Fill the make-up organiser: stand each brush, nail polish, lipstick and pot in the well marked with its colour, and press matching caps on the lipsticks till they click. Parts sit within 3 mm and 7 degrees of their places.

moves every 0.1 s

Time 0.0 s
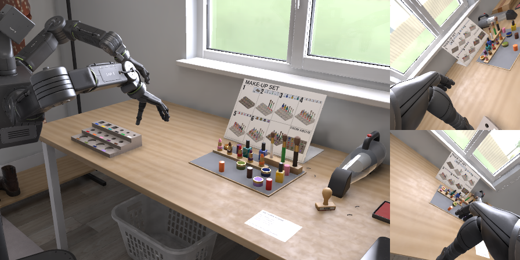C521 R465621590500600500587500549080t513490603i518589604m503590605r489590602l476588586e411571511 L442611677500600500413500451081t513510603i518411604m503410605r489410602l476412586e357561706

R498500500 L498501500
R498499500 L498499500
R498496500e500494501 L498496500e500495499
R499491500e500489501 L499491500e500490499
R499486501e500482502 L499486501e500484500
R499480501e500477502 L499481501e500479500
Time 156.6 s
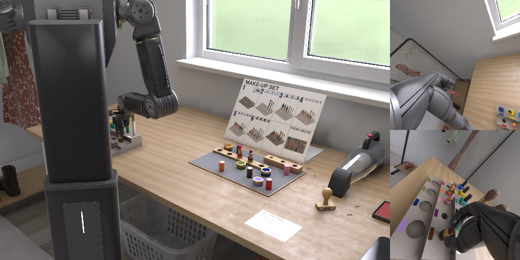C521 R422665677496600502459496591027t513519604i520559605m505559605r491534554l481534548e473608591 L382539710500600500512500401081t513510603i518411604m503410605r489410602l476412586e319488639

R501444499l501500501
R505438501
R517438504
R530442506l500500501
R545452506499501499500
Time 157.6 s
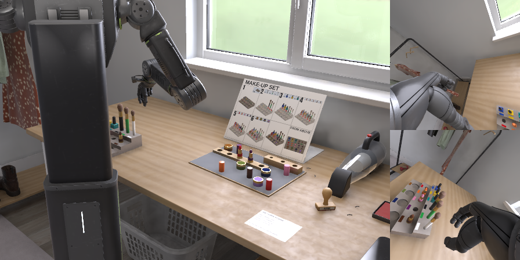C521 R448632679497600502461497592027t513519604i520559605m506559605r491534555l482533550e498597590 L382539710500600500512500401081t513510603i518411604m503410605r489410602l476412586e319488639

R574501488500502499500
R574504486
R573507484500502499500
R572510482499502499500
R571513480
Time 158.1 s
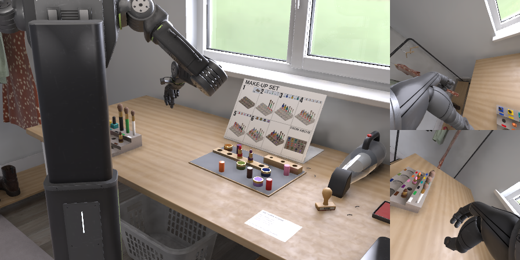C521 R480634673497600501462498593027t513519604i520559605m506559605r491534555l482533550e513581579 L382539710500600500512500401081t513510603i518411604m503410605r489410602l476412586e319488639

R571515479499502498500e523464492
R570517477
R569519476500502498500
R568521474
R567522473500502498500
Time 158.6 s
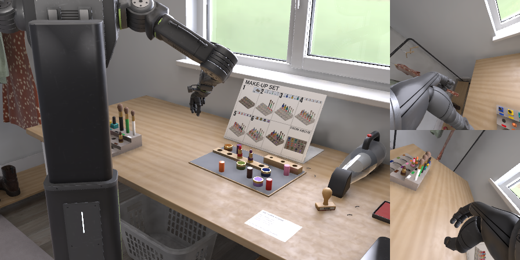C521 R507640665498600501464499593027t513519604i520559605m506559605r491534555l482533550e520567573 L382539710500600500512500401081t513510603i518411604m503410605r489410602l476412586e319488639

R566524472
R564526471
R562529469500501499500
R559531467500501499500
R554532467
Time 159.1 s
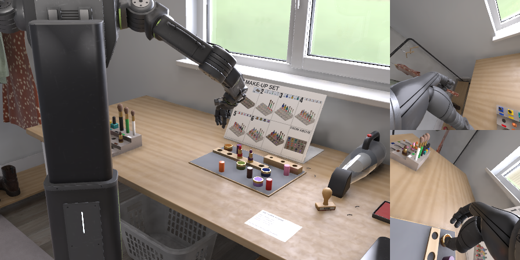C521 R531649656499600500466499594027t513519604i520559605m506559605r491534555l482533550e518570571 L382539710500600500512500401081t513510603i518411604m503410605r489410602l476412586e318488639

R548533467500501499500
R538531470
R527528475
R515520483499500500500
hold
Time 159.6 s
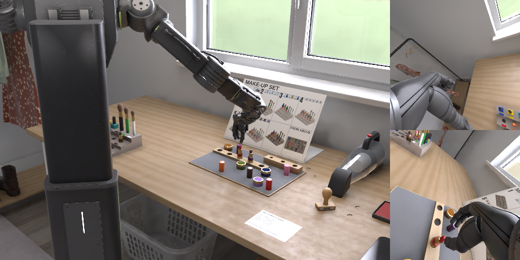C521 R549661645500600501467499594027t513519604i520559605m506559605r491534555l482533550e514578576 L382539710500600500512500401081t513510603i518411604m503410605r489410602l476412586e318488639

hold
hold
R497500498
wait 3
R497499499
hold
hold
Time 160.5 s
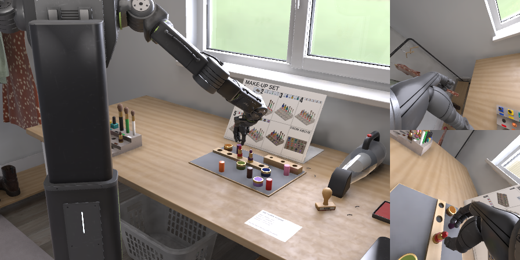C521 R550663644500600500467500594027t513519604i520559605m506559605r491534555l482533550e514579576 L382539710500600500512500401081t513510603i518411604m503410605r489410602l476412586e318488639

R497499498
hold
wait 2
R498510498
R498520498
R497527498
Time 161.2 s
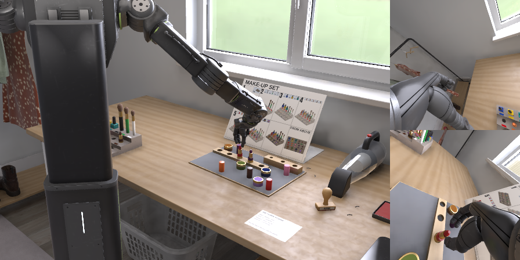C521 R550666643500600500467500594027t513519604i520559605m506559605r491534555l482533550e513580578 L382539710500600500512500401081t513510603i518411604m503410605r489410602l476412586e318488639

R497527498
R496519498
hold
hold
hold
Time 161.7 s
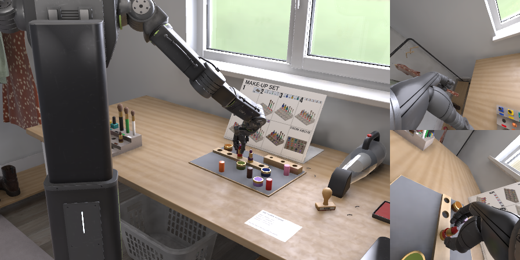C521 R550672643500600500467500594027t513519604i520559605m506559605r491534555l482533550e511585583 L382539710500600500512500401081t513510603i518411604m503410605r489410602l476412586e318488639

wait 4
R498499499
hold
R498499499
R498499499
hold
hold
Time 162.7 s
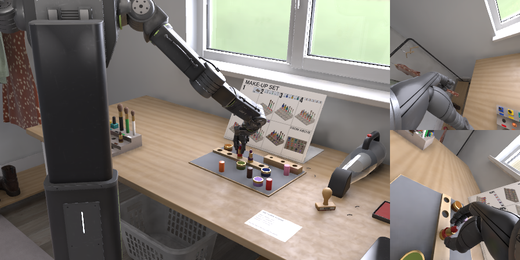C521 R550673643500600500467500594027t513519604i520559605m506559605r491534555l482533550e511585584 L382539710500600500512500401081t513510603i518411604m503410605r489410602l476412586e318488639

hold
Rt500504500i500496500m500495500
R497500498
Ri500496500m500495500
Rt500503500i500496500m500495500
Ri500496500m500495500
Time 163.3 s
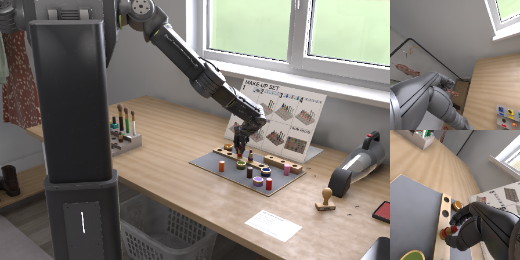C521 R550673643500600500467500594019t513523604i520555605m506554605r491534555l482533550e511585584 L382539710500600500512500401081t513510603i518411604m503410605r489410602l476412586e318488639

Rt499503500i500496500m500495500
Rt499503500i500496500m500495500
Rt500503500i500496500m500495500
Rt500499500i500496500m500500499
Ri500495500
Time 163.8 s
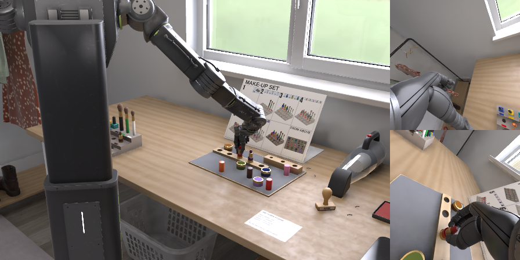C521 R550673643500600500467500594011t513525604i520549605m506548606r491534555l482533550e511585584 L382539710500600500512500401081t513510603i518411604m503410605r489410602l476412586e318488639

Rt500503500i499500500m499497499
Rt501510498i499499499m499494499r500500499l500500499
Rt501508498r500500498l500500498
Rt501508498i499497499
R497497499t500507498r500500498l501500498
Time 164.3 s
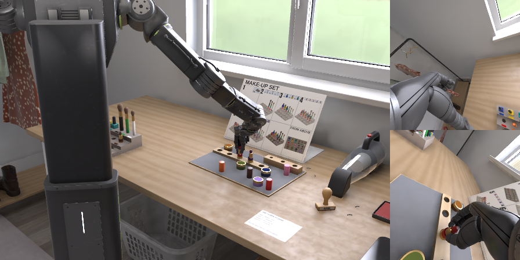C521 R550673643500600500467500594009t513526604i520549605m505547606r491534554l482533548e511585584 L382539710500600500512500401081t513510603i518411604m503410605r489410602l476412586e318488639

R497489499r500500498l501500498
R497477499r500500498
R494464501500499500500t500508498m500495498r500500498l500500498
R488454505r500500498e516474484
R476451513500497500500t500509497i500496498m500495497r500500498l500500498e517471485
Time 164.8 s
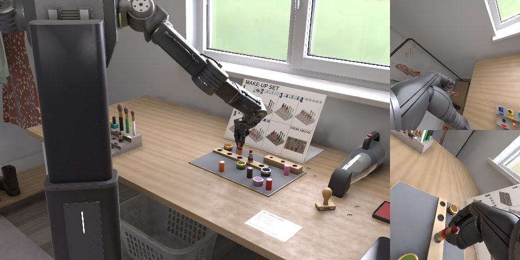C521 R550664644500600500466500594009t513526604i519549605m505547606r492534550l482533545e513580577 L382539710500600500512500401081t513510603i518411604m503410605r489410602l476412586e318488639

R462452521500496500500t500510497i500495498m500494497r500501498l500501498e518470490
R450458529500495501500r500501498e517474498
R442464533501495501500t499510497i499496499e517478507
R438470535501494501500r500501499l500501499
R436474535501494501500
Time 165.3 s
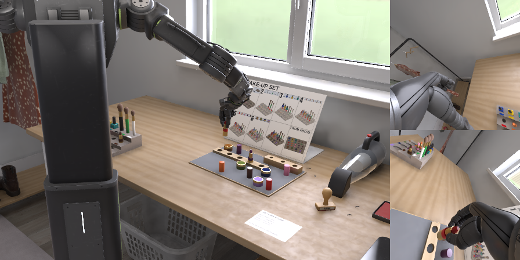C521 R533648655501600500461501592009t513526604i520548605m506547605r492535548l482534543e519568571 L382539710500600500512500401081t513510603i518411604m503410605r489410602l476412586e318488639

R435477535500493501500
R434480535500493501500
R433482535500493501500
R433483535500493501500
R432485535501492501500
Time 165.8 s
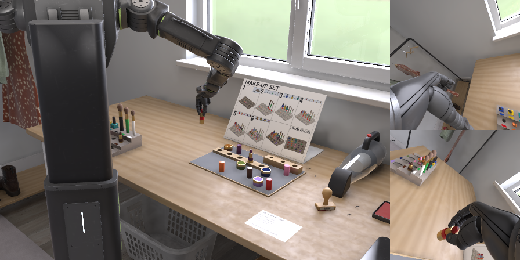C521 R509640669500600499453501588009t512526604i520548605m506547605r492536548l482535543e525563581 L382539710500600500512500401081t513510603i518411604m503410605r489410602l476412586e319488639

R432486534501492501500
R432488533501492500500
R432489533500492500500
R431490533500492500500
R431491533500492500500
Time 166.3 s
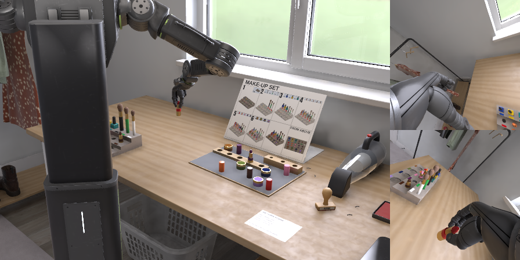C521 R483636683500600499444501583009t512526604i520548605m506547606r492536548l482535543e523571596 L382539710500600500512500401081t513510603i518411604m503410605r489410602l476412586e319488639

R430492533501492500500
R429494532501492500500
R428495531501492500500
R427497530501492500500
R427498529500492500500m499493496r500501499
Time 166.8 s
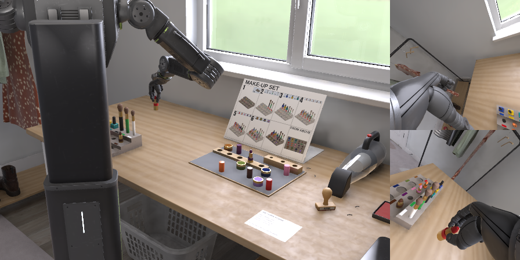C521 R457634696500600500436500577009t512526604i520548605m506547605r492536548l482535543e510586613 L382539710500600500512500401081t513510603i518411604m503410605r489410602l476412586e319488639

R426500528500492500500
R426501526500492500500
R426503525501492500500
R426505523501492500500
R426508521501492500500
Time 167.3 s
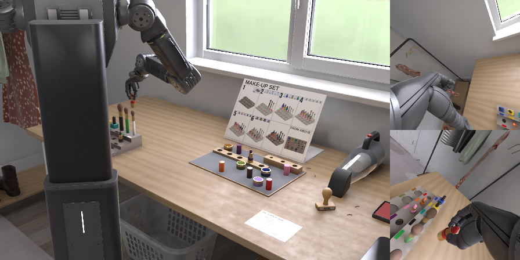C521 R430635707500600499429501570008t512526604i520548605m505546605r492536547l482535543e490595630 L382539710500600500512500401081t513510603i518411604m503410605r489410602l476412586e319488639

R426511519501492500500
R426514516501493500500
R426518513501494500500
R427523509501494500500
R430530504501494500500
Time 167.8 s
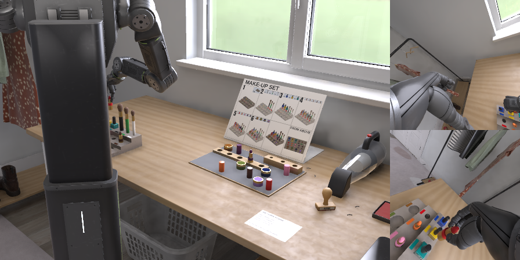C521 R402641714500600499422500563008t512526604i520548605m505546605r492536547l482535543e467596641 L382539710500600500512500401081t513510603i518411604m503410605r489410602l476412586e319488639

R436537500501495500500
R448544495501496500500
R462548492501497500500
R477546492
R489540492
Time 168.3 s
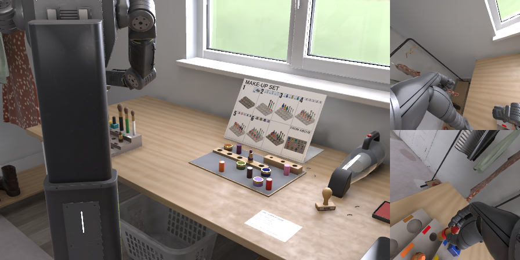C521 R383657714500600499419500559008t512526604i520548605m505546605r492536547l482535543e448594645 L381539710500600500512500401081t513510603i518411604m503410605r489410602l476412586e319488639

R496527494
R499515495
hold
hold
hold
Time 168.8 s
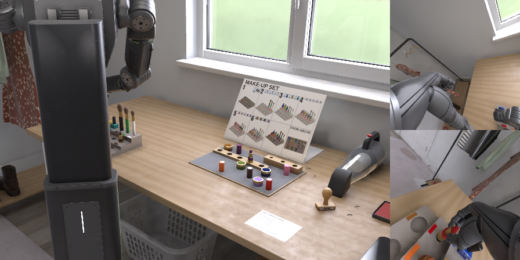C521 R381664713500600500419500559008t512526604i520548605m505546605r492536547l482535543e444594645 L382539710500600500512500401081t513510603i518411604m503410605r489410602l476412586e319488639

R500499497
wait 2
R500499497
R500500497e499491511
R500501497e499490512
R501503497e498490513
R501505497e497491511
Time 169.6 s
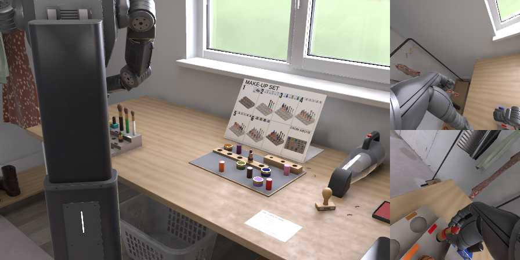C521 R381665714500600500419500559008t512526604i520548605m505546605r492536547l482535543e444592646 L382539710500600500512500401081t513510603i518411604m503410605r489410602l476412586e319488639

R501505497e496491511
R501505496500499500500
R501504495
R500504495
R500504495e493491509
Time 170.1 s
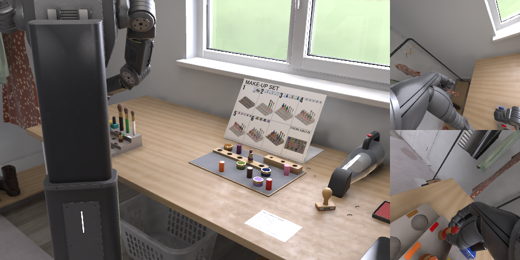C521 R382667714499600500418500558008t512526604i520548605m505546605r492536547l482535543e443591648 L382539710500600500512500401081t513510603i518411604m503410605r489410602l476412586e319488639

R500504495e493490509
R501503496e493490509
R501502496e494492507
hold
hold
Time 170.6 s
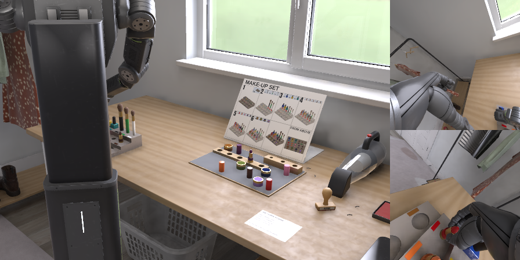C521 R382669714499600500418500558008t512526604i520548605m505546605r492536547l482535543e441589649 L382539710500600500512500401081t513510603i518411604m503410605r489410602l476412586e319488639

hold
R501497494
hold
hold
hold
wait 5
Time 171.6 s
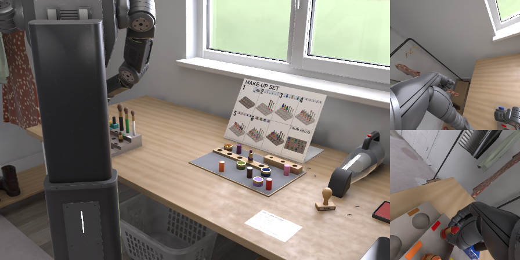C521 R382670714499600500418500558008t512526604i520548605m505546605r492536547l482535543e442589649 L382539710500600500512500401081t513510603i518411604m503410605r489410602l476412586e319488639

R501498494t500505499i500498499m500496498
Rt500501500i500499500m500499500
Rt500499500i500501500m500501500
Rt500499500i500502500m500502500
Rt500498500i500503500m500502500
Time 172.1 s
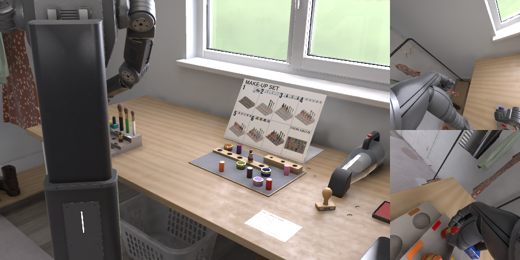C521 R382670714499600500418500558012t512524605i520550605m505548605r492536547l482535543e442590649 L382539710500600500512500401081t513510603i518411604m503410605r489410602l476412586e319488639

Rt500497500i500503500m500503500
Rt500493500i500509500m500511500r500498502l500500502
Rt500496500m500510500r500499503l500499502
Rr500498506l501498505
Rr500500504l500499503
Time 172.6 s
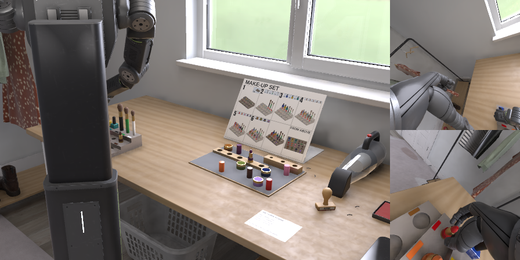C521 R382670714499600500418500558027t512519605i520559605m505559605r492535550l482533545e442590649 L382539710500600500512500401081t513510603i518411604m503410605r489410602l476412586e319488639

R500495496r500500502
R500487496r500500502l500500501
R500476498e519497508
R505464499l501500501e531496510
R512455502500501500500r500500502l500500501
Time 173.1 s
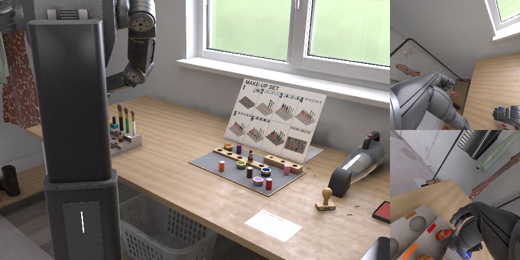C521 R382663715500600500418499558028t512519605i520559605m505559605r492534554l482533548e447590650 L381539710500600500512500401081t513510603i518411604m503410605r489410602l476412586e319488639

R527452505500504500500l500500501
R541454506499508500500l500500501
R555460504499512500500l500500501
R564468500499514500500r500499500
R570475494500516499500
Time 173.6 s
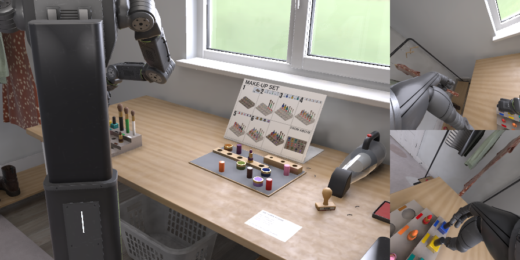C521 R400647717499600500426499568028t512519605i520559605m505559605r492534556l482533549e468590650 L382539710500600500512500401081t513510603i518411604m503410605r489410602l476412586e319488639

R572482489500517499500
R573487485500519499500
R573491482499520500500
R573495478499521500500
R572497476499521500500
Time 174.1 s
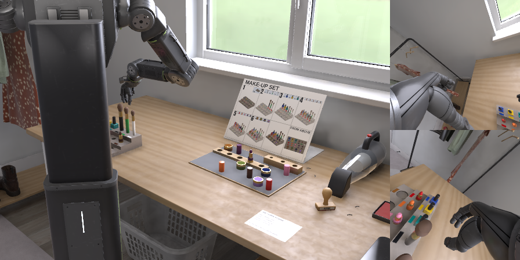C521 R425642712499600501444499583028t512519605i520559605m505559605r492533555l482533550e491590638 L382539710500600500512500401081t513510603i518411604m503410605r489410602l476412586e319488639

R572499474499522499500
R571501472500522499500
R570503470500523499500e543481465
R570504468500523499500
R569505466499524499500
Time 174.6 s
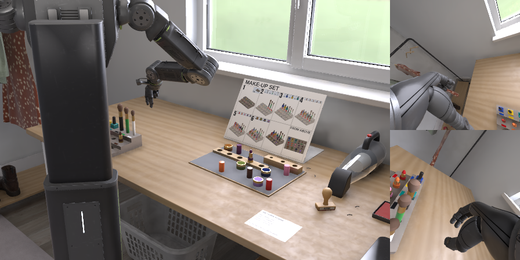C521 R455642701499600501473499596028t512519605i520559605m505559605r492533555l482533550e509584622 L382539710500600500512500401081t513510603i518411604m503410605r489410602l476412586e319488639

R569506465499524499500
R568507464499524499500
R567508464500524499500
R567509462500524499500
R567510461500525499500
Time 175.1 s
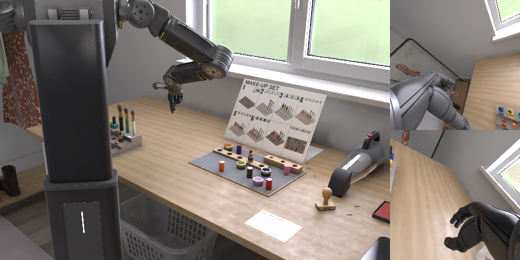C521 R481644688499600501505499600028t512519605i520559605m505559605r492533555l482533550e521574607 L382539710500600500512500401081t513510603i518411604m503410605r489410602l476412586e319488639

R566510460499525499500
R566511459499524499500
R565511458499524499500
R565512457500523499500
R564512456500523499500
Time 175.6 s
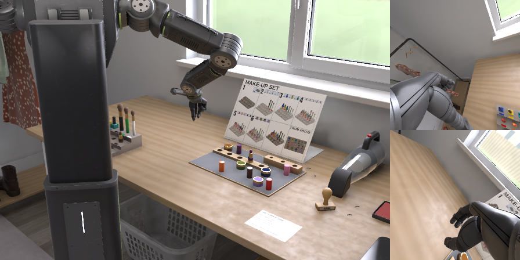C521 R504648675499600500533500594028t512519605i520559605m505559605r492533555l482533550e527563595 L382539710500600500512500401081t513510603i518411604m503410605r489410602l476412586e318488639

R564513455500522499500e503486477
R564513454499522499500
R563514454499521499500
R562515453499521499500
R562515452500520499500
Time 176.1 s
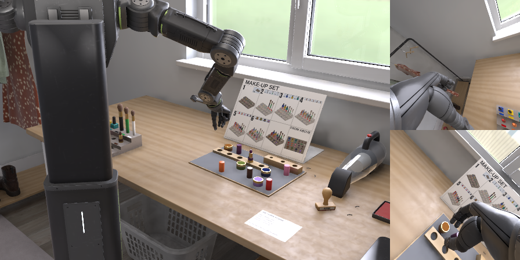C521 R530653658499600500560501580028t512519605i520559605m505559605r492533555l482533550e527558582 L382539710500600500512500401081t513510603i518411604m503410605r489410602l476412586e318488639

R561516451500519499500e495502484
R560516451500517499500e496502489
R557517452500515499500e497504495
R552517454500513499500
R543516460500509499500
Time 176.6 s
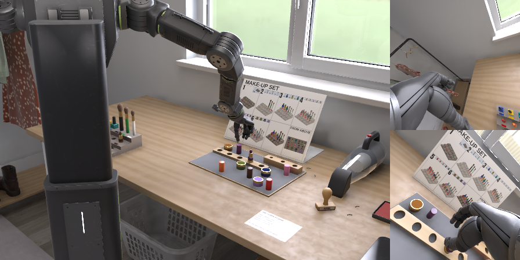C521 R551659642499600500574500567028t512519605i520559605m505559605r492533555l482533550e524559573 L382539710500600500512500401081t513510603i518411604m503410605r489410602l476412586e318488639

R533514467
R520510477
hold
hold
hold
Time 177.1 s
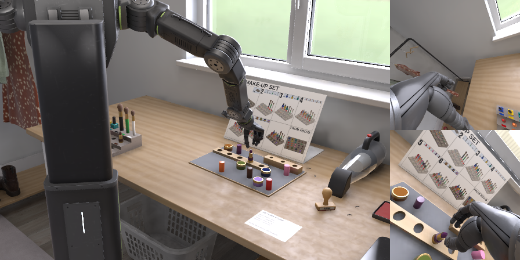C521 R560662634500600500577500564028t512519605i520559605m505559605r492533555l482533550e522561571 L382539710500600500512500401081t513510603i518411604m503410605r489410602l476412586e318488639

R498501498
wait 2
R498511498500501500500
R497521497
R496529497
R496528497
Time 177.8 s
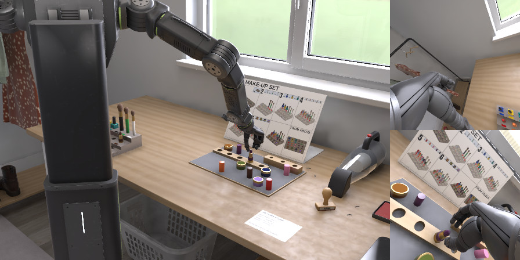C521 R560666634500600500578500563028t512519605i520559605m505559605r492533555l482533550e520566572 L382539710500600500512500401081t513510603i518411604m503410605r489410602l476412586e318488639

R496520498499500500500
hold
R496505498
hold
hold
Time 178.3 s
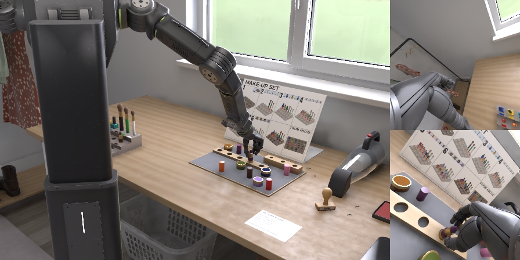C521 R560672634500600499578500563028t512519605i520559605m505559605r492533555l482533550e518570574 L382539710500600500512500401081t513510603i518411604m503410605r489410602l476412586e318488639

hold
hold
hold
R496500499
R495501499
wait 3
R497501498t500503500i500498500m500497500
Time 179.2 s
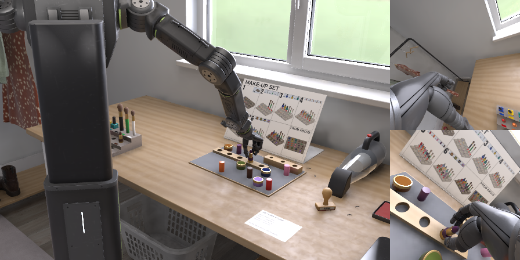C521 R560673634500600499578500563028t512519605i520559605m505559605r492533555l482533550e518571574 L382539710500600500512500401081t513510603i518411604m503410605r489410602l476412586e318488639

Rt500505500i500495500m500495500
Rt500505500m500495500
R497501498t500505500i500495500m500495500
Rt500504500i500495500m500495500
Rt500504500i500495500m500495500
